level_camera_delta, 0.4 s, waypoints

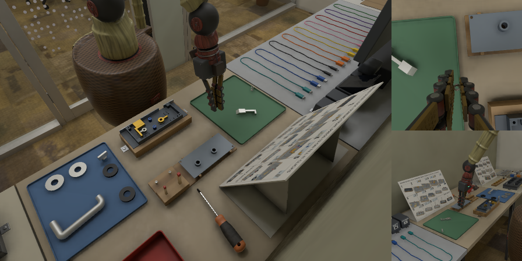R 61 568 577, 16 97 -18, -78 1 -62, 8. Base. Camera 1479, -1 77 63, 100 1 0

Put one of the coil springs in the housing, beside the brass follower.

R390500480516496514492 B500500500
